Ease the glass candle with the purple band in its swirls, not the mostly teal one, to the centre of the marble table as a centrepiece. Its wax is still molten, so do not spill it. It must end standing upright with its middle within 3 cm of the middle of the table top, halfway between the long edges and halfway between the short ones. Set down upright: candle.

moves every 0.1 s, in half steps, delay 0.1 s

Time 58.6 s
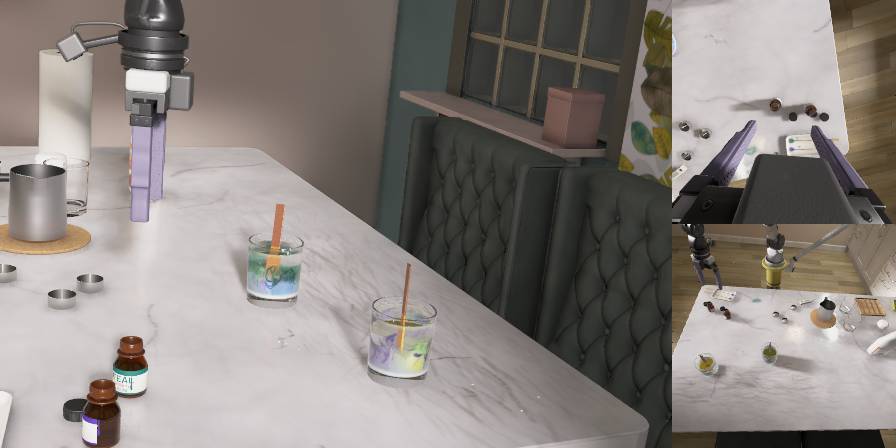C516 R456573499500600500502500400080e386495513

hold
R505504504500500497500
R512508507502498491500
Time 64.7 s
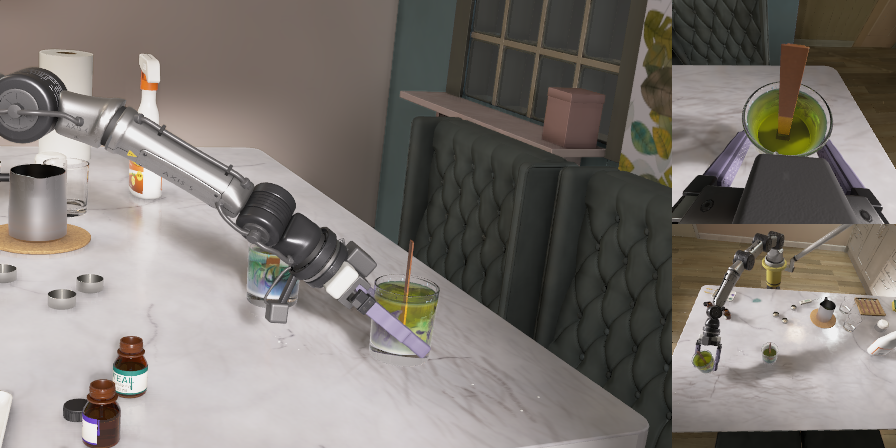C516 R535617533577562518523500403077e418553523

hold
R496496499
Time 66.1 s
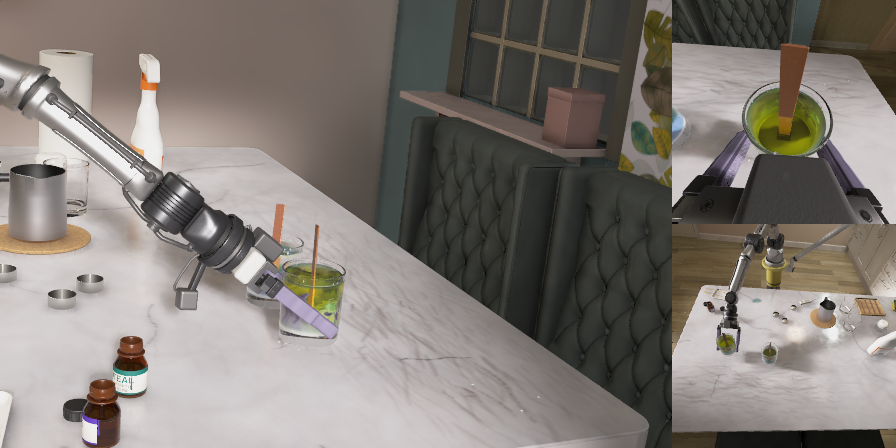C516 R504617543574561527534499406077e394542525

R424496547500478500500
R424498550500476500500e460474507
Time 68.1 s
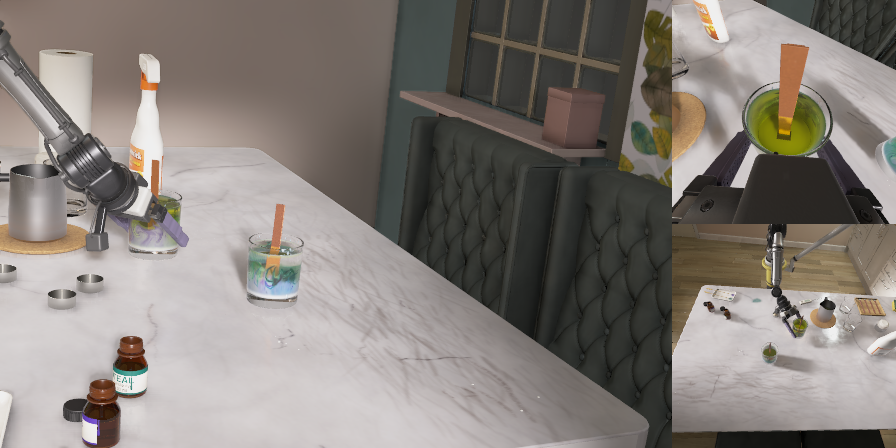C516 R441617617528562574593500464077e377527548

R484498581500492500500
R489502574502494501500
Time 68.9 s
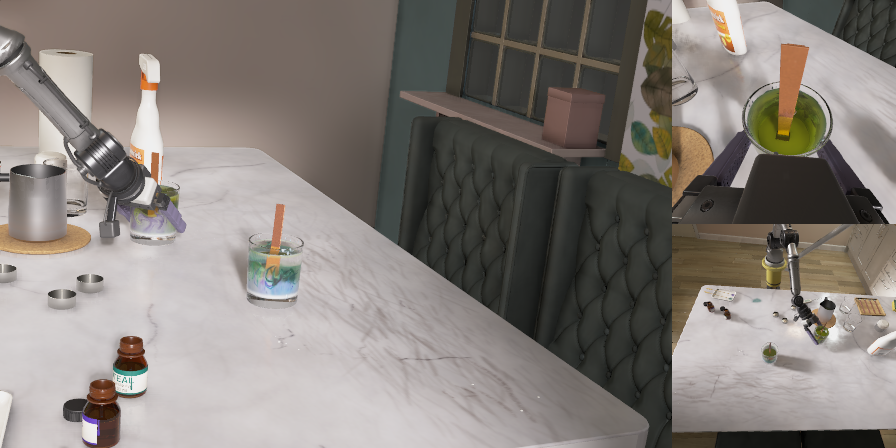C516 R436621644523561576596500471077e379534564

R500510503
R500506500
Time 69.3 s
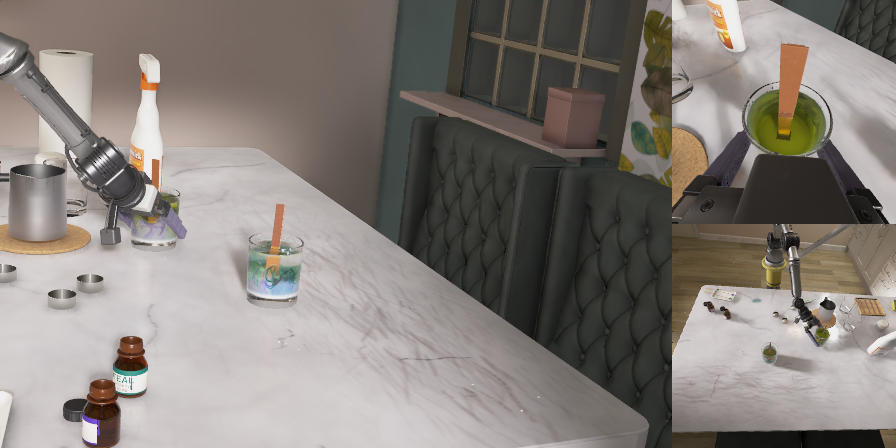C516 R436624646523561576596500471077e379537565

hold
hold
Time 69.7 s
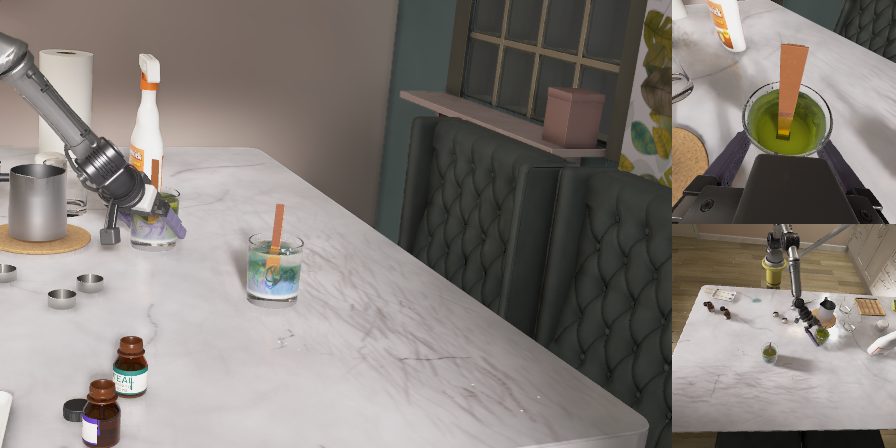C516 R436624645523561576596500471077e379537565

hold
R500498500
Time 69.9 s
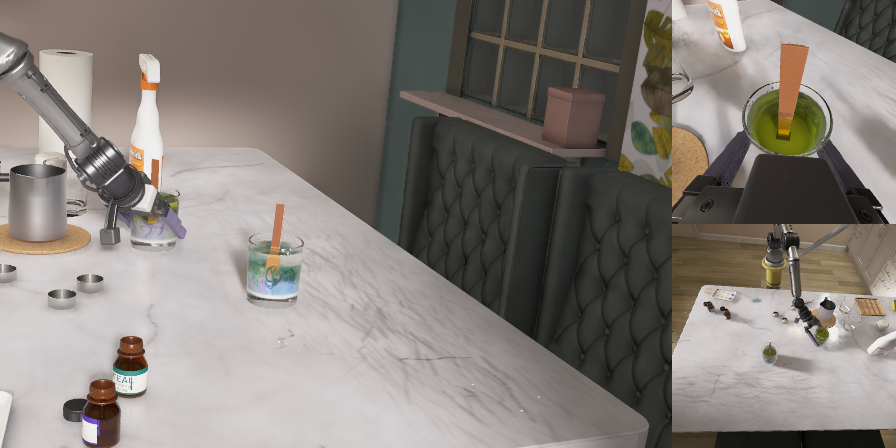C516 R436624645523561576596500471077e379537565

hold
hold
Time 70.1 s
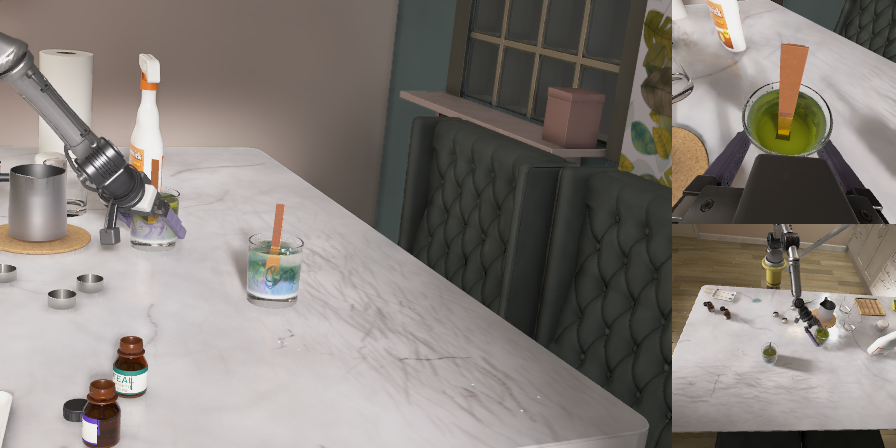C516 R436624645523561576596500471077e379536565

hold
R500498500
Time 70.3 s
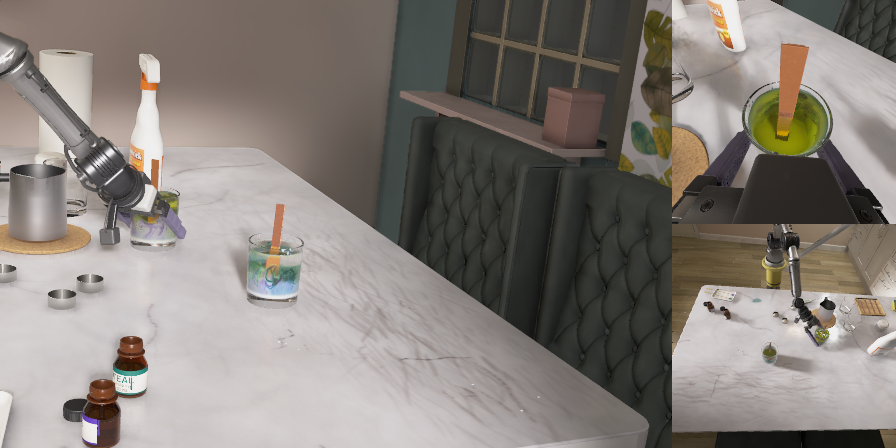C516 R436624645523561576596500471077e379537565

hold
hold
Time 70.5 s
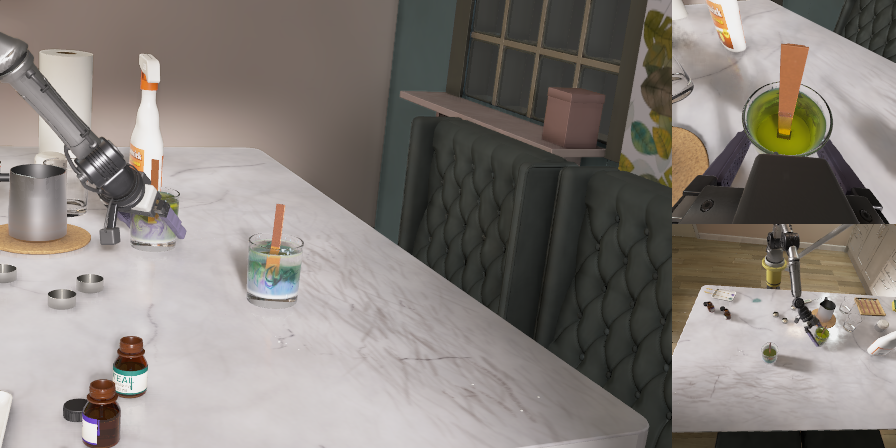C516 R436624645523561576596500471077e379537565

hold
R500500500500500500510
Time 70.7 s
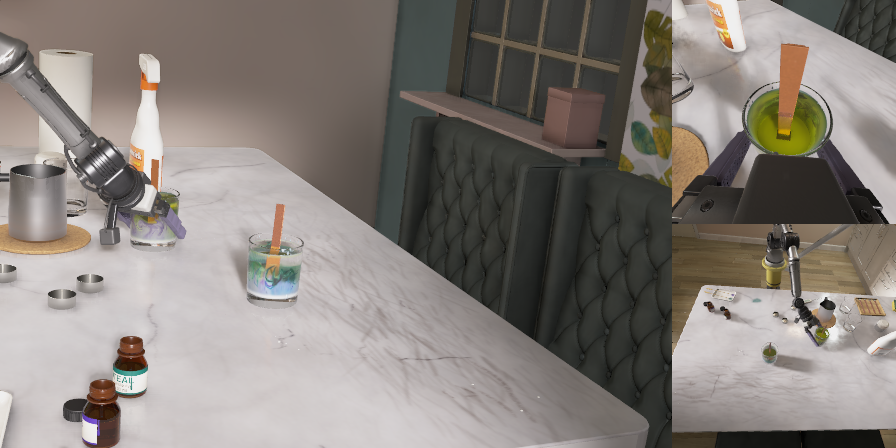C516 R436624645523561576596500471077e379537565

hold
hold
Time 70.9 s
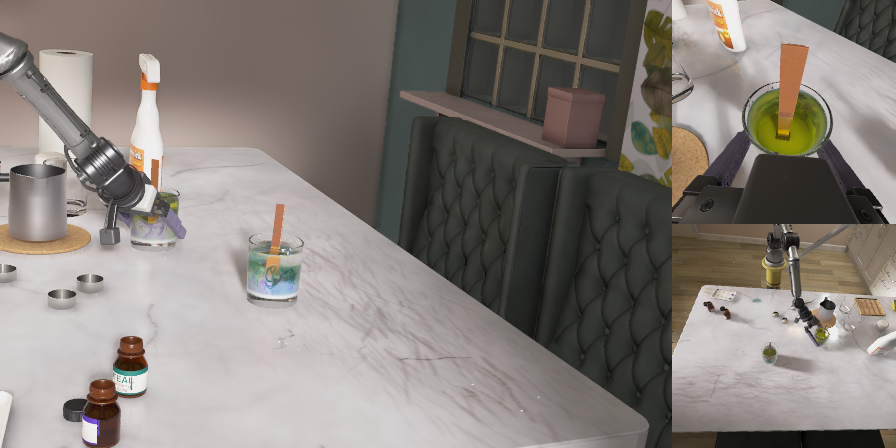C516 R436624645523561576596500471080e379537565

R498504493
R497504488
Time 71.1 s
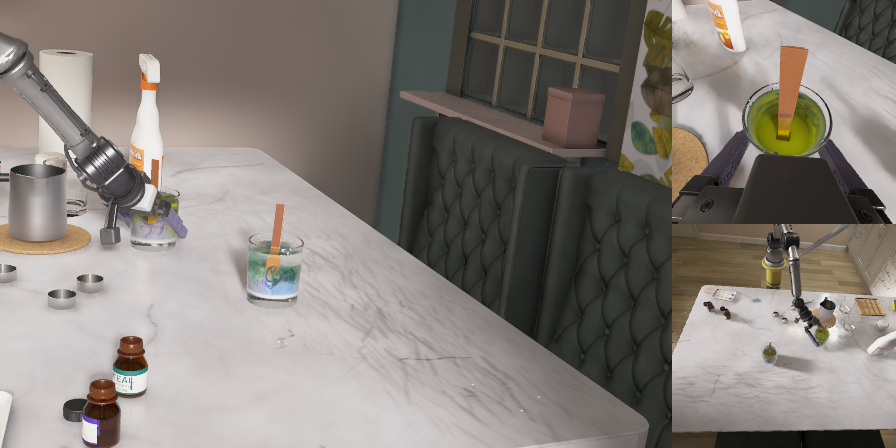C516 R436624646523561576596500471080e379537565

R493500477
R488494463
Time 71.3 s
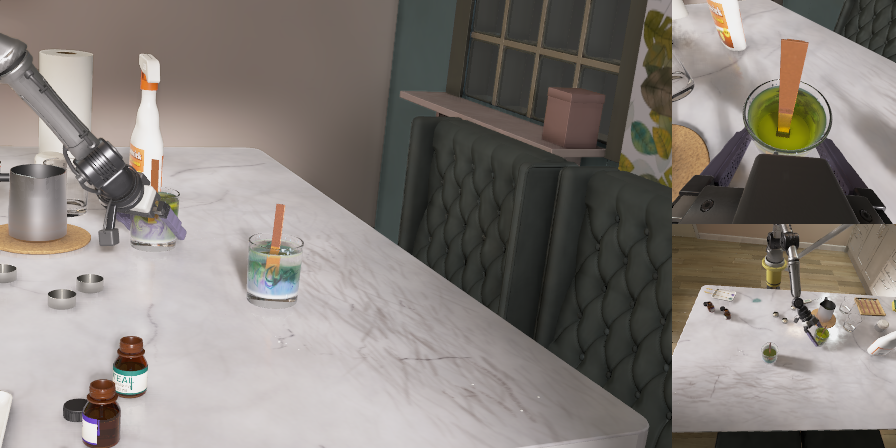C516 R436624644523561576596500471080e379536564

R485484451
R484472442
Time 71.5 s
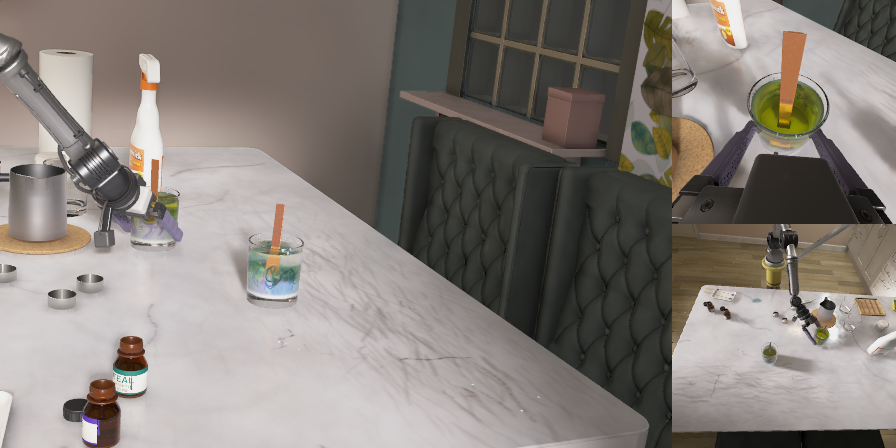C516 R435624640523561576596500471080e377535561

R484458442
R483444447
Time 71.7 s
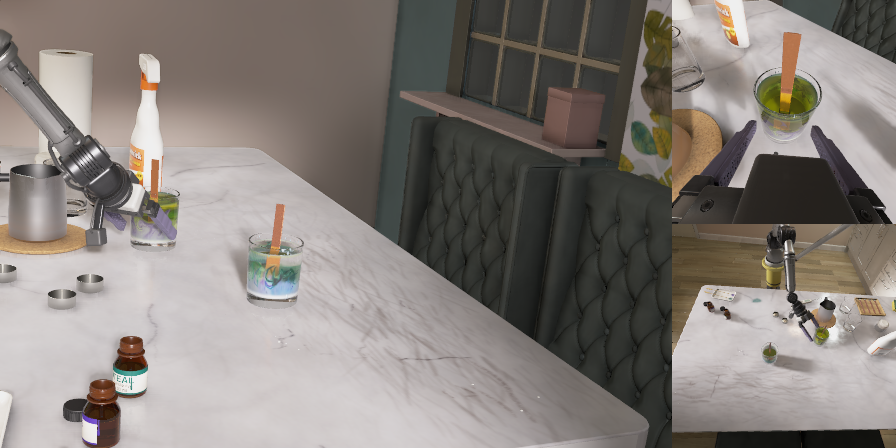C516 R433621634523561576596500471080e375531557

R486434456
R491428466
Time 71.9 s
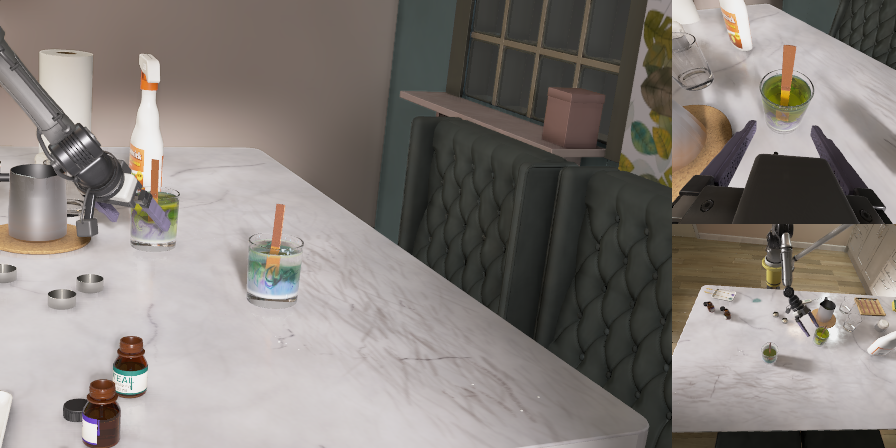C516 R431614628523561576596500471080e372525553

R493434477
R495446484
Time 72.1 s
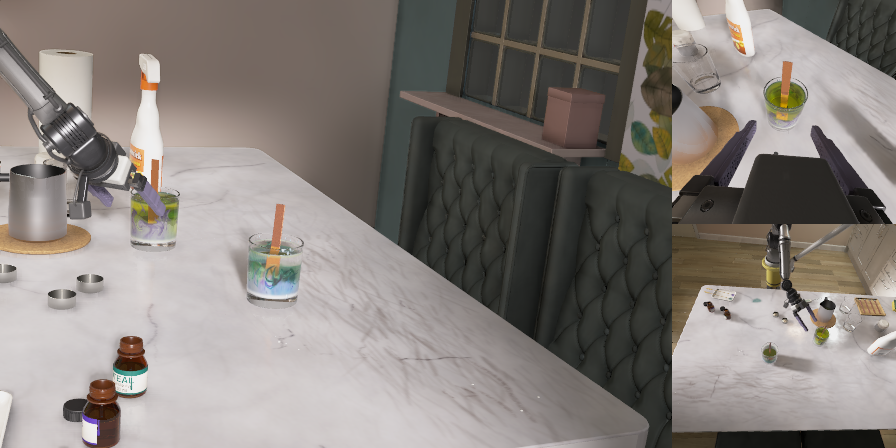C516 R430607624523561576596500471080e369519549

R497462490
R498476496
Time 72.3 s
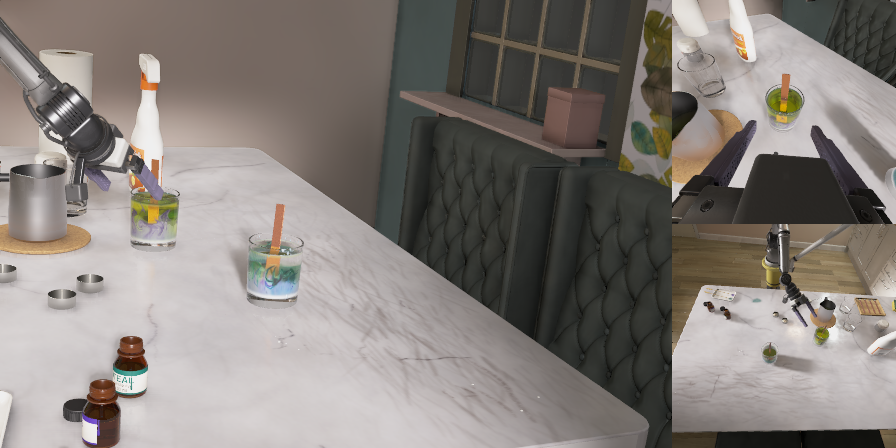C516 R429600622523561576596500471080e367514547

R500488500
hold
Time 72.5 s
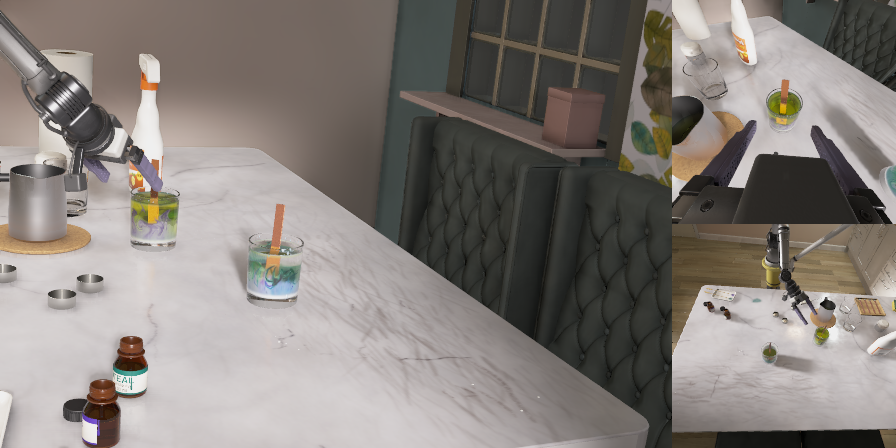C516 R429598621523561576596500471080e366512546

hold
hold
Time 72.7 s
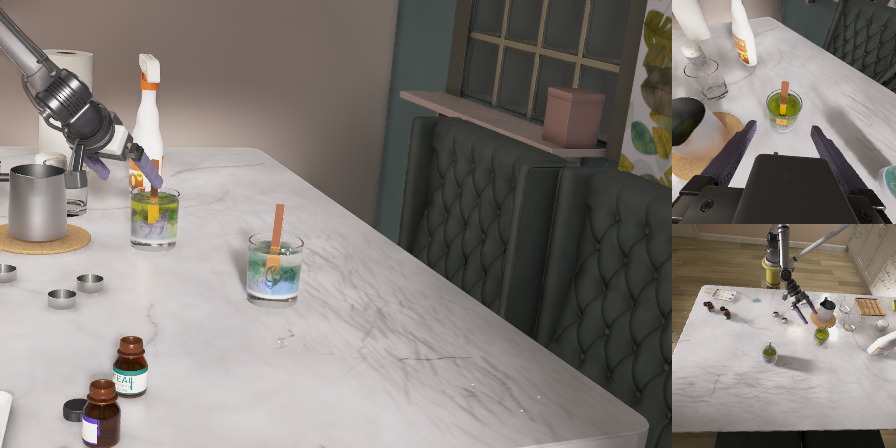C516 R429597621523561576596500471080e366512546

hold
hold
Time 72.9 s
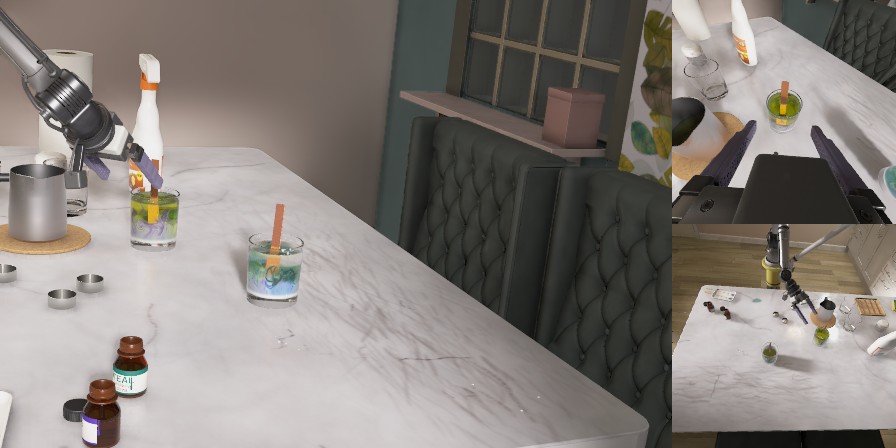C516 R429597622523561576596500471080e366512546

hold
hold
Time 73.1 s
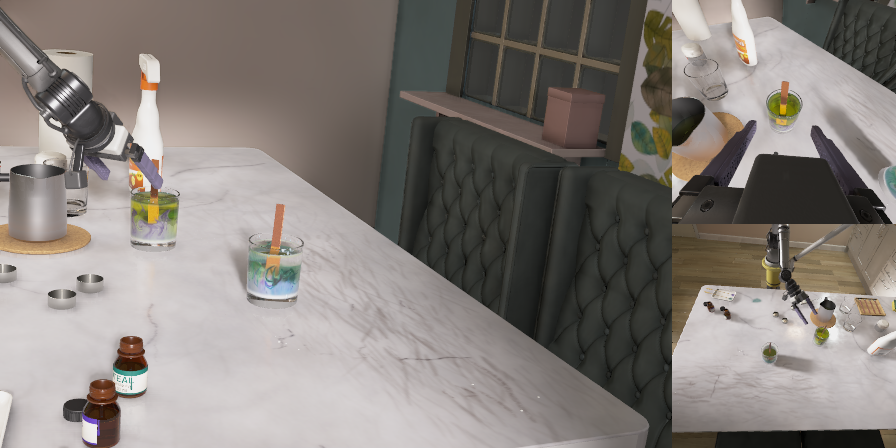C516 R429597622523561576596500471080e366512546

hold
hold
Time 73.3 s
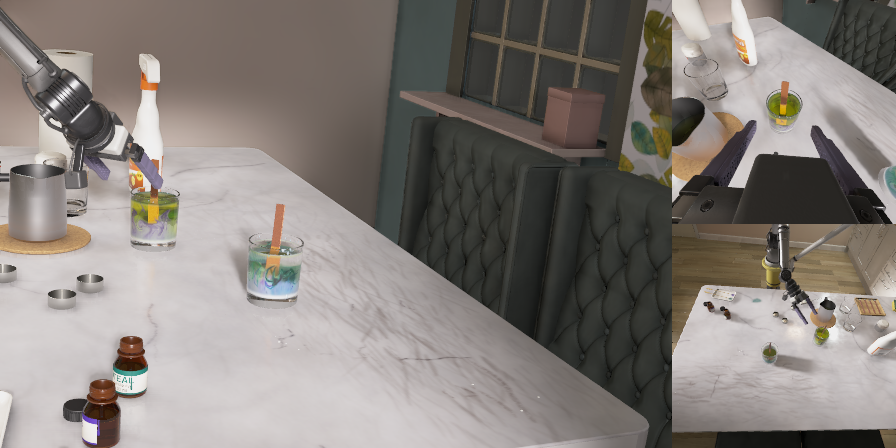C516 R429597622523561576596500471080e366512546

hold
hold
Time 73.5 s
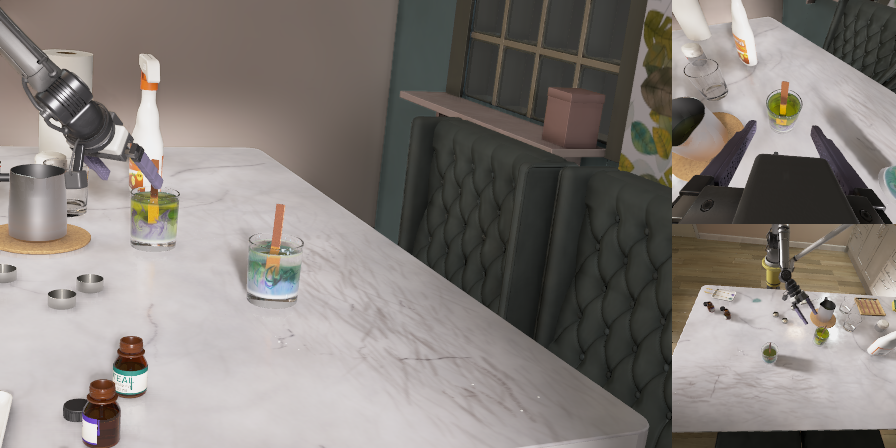C516 R429597622523561576596500471080e366512546

hold
hold
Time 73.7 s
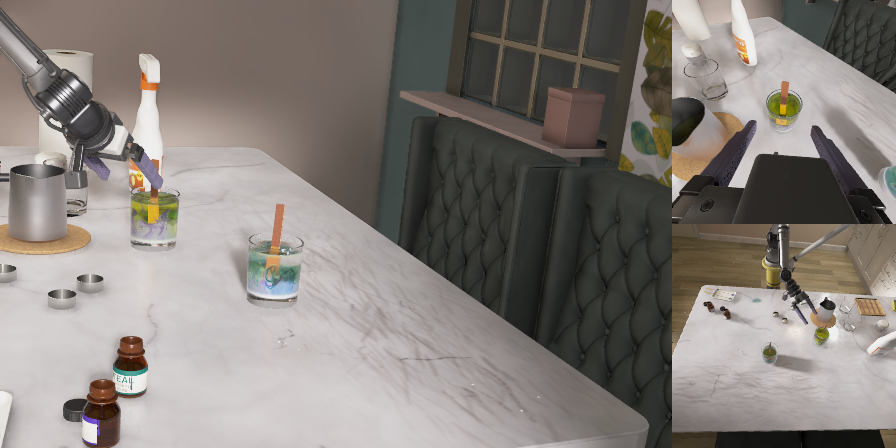C516 R429597622523561576596500471080e366512546

hold
hold
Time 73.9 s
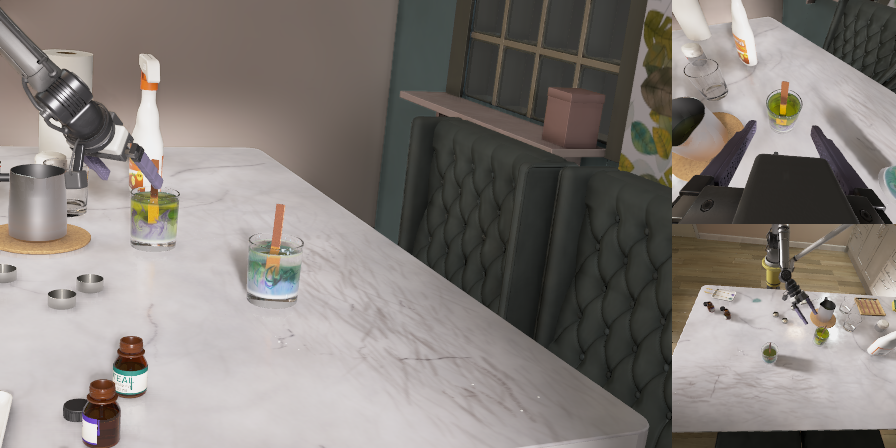C516 R429597622523561576596500471080e366512546

hold
hold
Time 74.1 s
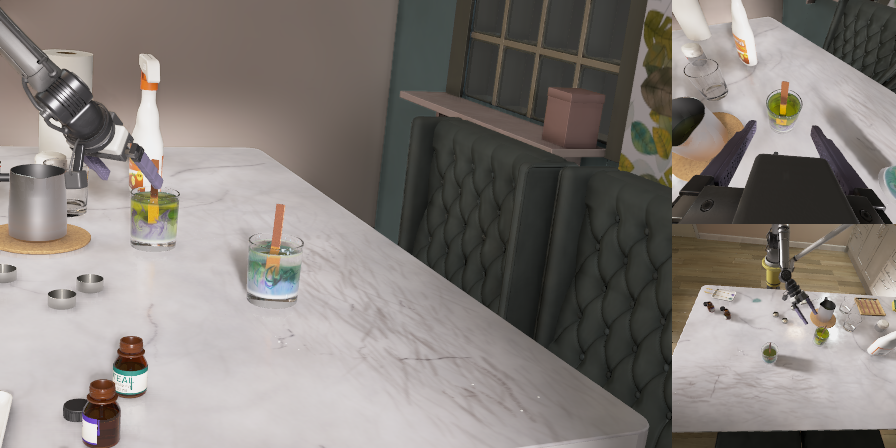C516 R429597622523561576596500471080e366512546

done
